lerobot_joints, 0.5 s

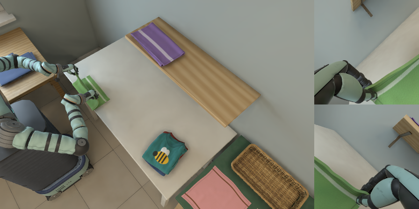R joints 52 50 -61 122 35 -92 111, 509 -114 99, 32 9 -94, 95 1 32, 0, tips 12 30 105, 17 40 105, 3 39 106. L joints 38 44 -44 123 31 -92 95, 510 135 98, 33 -8 -94, -94 -1 -33, 0, tips 13 -30 106, 18 -41 105, 4 -40 105. Torso joints 231. Base. Camera 330 -950 1276, 33 40 -86, 77 -63 0
{"right_j1.pos": 52.2, "right_j2.pos": 49.6, "right_j3.pos": -60.9, "right_j4.pos": 122.2, "right_j5.pos": 34.7, "right_j6.pos": -91.7, "right_j7.pos": 110.5, "right_grip.pos": 0, "right_thumb_x.pos": 12.1, "right_thumb_y.pos": 29.6, "right_thumb_z.pos": 105.3, "right_index_x.pos": 17.0, "right_index_y.pos": 40.0, "right_index_z.pos": 104.8, "right_middle_x.pos": 3.3, "right_middle_y.pos": 38.7, "right_middle_z.pos": 105.7, "left_j1.pos": 38.1, "left_j2.pos": 43.6, "left_j3.pos": -44.3, "left_j4.pos": 122.6, "left_j5.pos": 31.3, "left_j6.pos": -91.6, "left_j7.pos": 95.1, "left_grip.pos": 0, "left_thumb_x.pos": 12.7, "left_thumb_y.pos": -30.2, "left_thumb_z.pos": 105.8, "left_index_x.pos": 17.7, "left_index_y.pos": -41.4, "left_index_z.pos": 105.2, "left_middle_x.pos": 4.1, "left_middle_y.pos": -40.3, "left_middle_z.pos": 105.4, "t1.pos": 231.2, "forward.pos": 0.0, "left.pos": 0.0, "turn_left.pos": 0.0}

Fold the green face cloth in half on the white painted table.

{"right_j1.pos": 59.1, "right_j2.pos": 47.6, "right_j3.pos": -61.1, "right_j4.pos": 108.9, "right_j5.pos": 52.6, "right_j6.pos": -85.1, "right_j7.pos": 101.4, "right_grip.pos": 0, "right_thumb_x.pos": 14.8, "right_thumb_y.pos": 50.2, "right_thumb_z.pos": 97.1, "right_index_x.pos": 16.7, "right_index_y.pos": 28.8, "right_index_z.pos": 99.4, "right_middle_x.pos": 4.0, "right_middle_y.pos": 32.4, "right_middle_z.pos": 102.2, "left_j1.pos": 45.4, "left_j2.pos": 41.2, "left_j3.pos": -42.6, "left_j4.pos": 109.4, "left_j5.pos": 50.0, "left_j6.pos": -92.3, "left_j7.pos": 89.0, "left_grip.pos": 0, "left_thumb_x.pos": 14.9, "left_thumb_y.pos": -52.2, "left_thumb_z.pos": 96.8, "left_index_x.pos": 16.4, "left_index_y.pos": -27.8, "left_index_z.pos": 99.0, "left_middle_x.pos": 3.9, "left_middle_y.pos": -35.5, "left_middle_z.pos": 102.5, "t1.pos": 232.0, "forward.pos": 0.1, "left.pos": 0.0, "turn_left.pos": 0.0}
